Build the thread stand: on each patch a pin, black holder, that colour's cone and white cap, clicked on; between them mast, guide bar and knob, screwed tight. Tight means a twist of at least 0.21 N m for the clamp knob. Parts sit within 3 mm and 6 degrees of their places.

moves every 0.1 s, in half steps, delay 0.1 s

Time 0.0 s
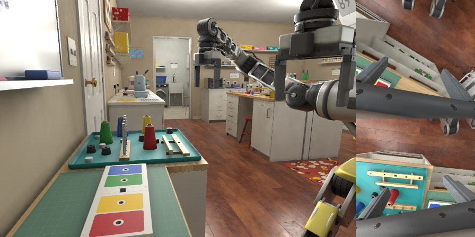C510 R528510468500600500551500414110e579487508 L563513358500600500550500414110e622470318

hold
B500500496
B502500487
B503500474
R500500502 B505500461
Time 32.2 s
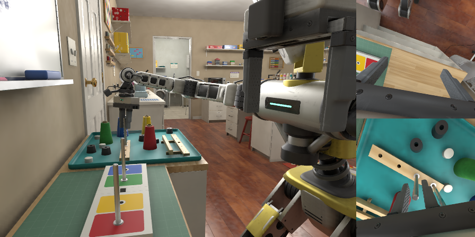C510 R445553480493599490419500559011e516513506 L531513314500600500531500405110e587485277

hold
R500494500
R500466500
R500436494
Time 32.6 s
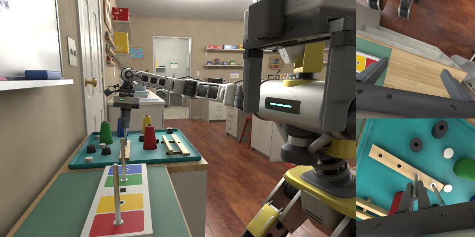C510 R445552480493599490419500559009e516513506 L531513314500600500531500405110e587485277

R506428466
R513434437e485470481
R518446413500500500500
R521456401
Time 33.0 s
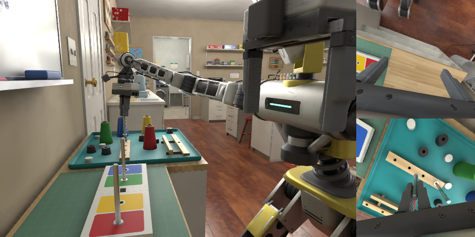C510 R447537471493599490419500559009e513509503 L531513314500600500531500405110e587485277

R521464395
R521464395
R521464395
R521464397
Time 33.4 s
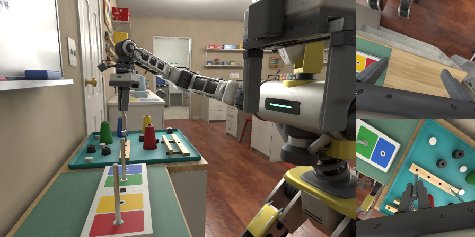C510 R451529448493599491419500559009e508504496 L531513314500600500531500405110e587485277

R521462397
R521462397e473466441
R521464395e481452437
R521464397e485452433
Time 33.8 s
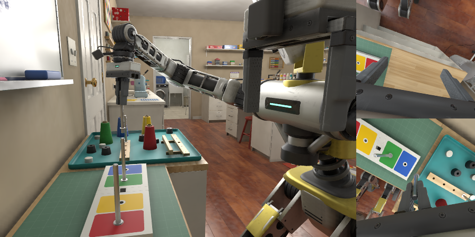C510 R456521425493599490419500559009e501498484 L531513314500600500530500405110e587485277

R521464397
R521466397
R521478393
R521494393
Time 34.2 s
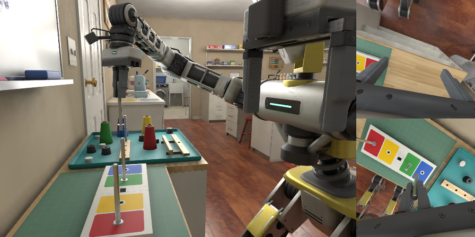C510 R461514402493599491419500559009e497489467 L531513314500600500531500405110e587485277

R521526403
R518556415
R516576423
R516582425
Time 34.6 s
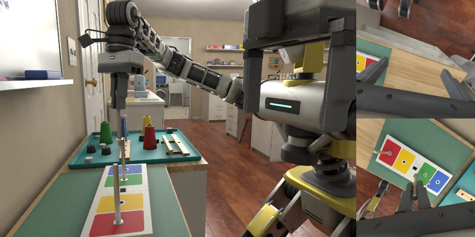C510 R465521382493599490419500559009e495489452 L531513314500600500531500405110e587485277

R513586431
R513584439
R508576464
R503560488
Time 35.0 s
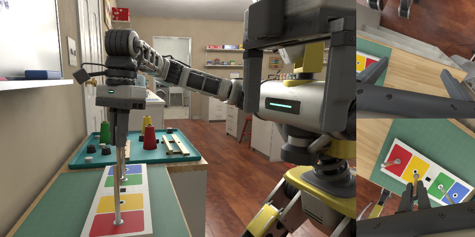C510 R468540368493599490419500558009e493497442 L531513314500600500531500405110e587485277

R500532500
R500510500
hold
hold
R500502502
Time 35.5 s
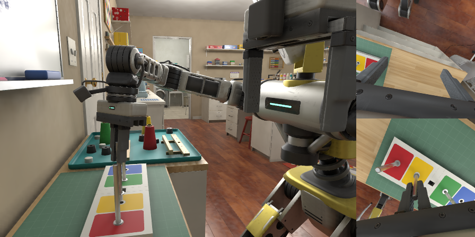C510 R468546367493599490419500559009e492501441 L531513314500600500531500405110e587485277

R500506502
R500512502
R500516502
R500520500
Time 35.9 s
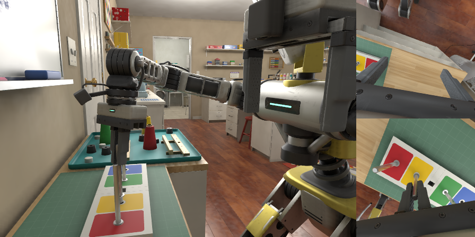C510 R468548367493599490419500559009e491501442 L531513314500600500531500405110e587485277

R500524500
R500516500
hold
R500500500
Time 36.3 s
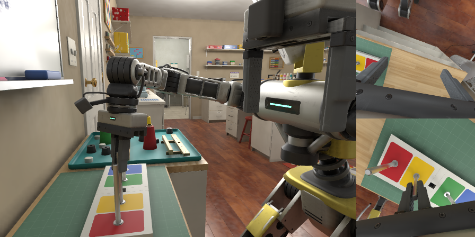C510 R468552367493599490419500559009e491503442 L531513314500600500531500405110e587485277

hold
hold
hold
R500500500502500500519
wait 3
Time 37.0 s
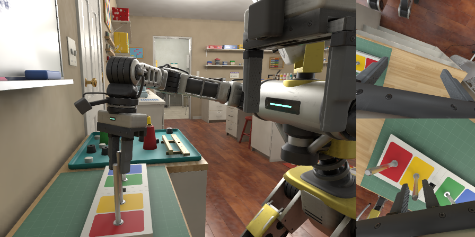C510 R468552367493599491419500559028e491503442 L531513314500600500531500405110e587485277

R500482500e504484500
R500452500
R498428510
R493418528498502500500
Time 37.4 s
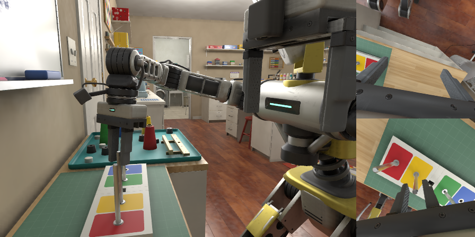C510 R468545368493599491419500558028e492500442 L531513314500600500531500405110e587485277

R487430557498506500500
R484456585500506500500
R479480603502506500500
R477492609500508500500
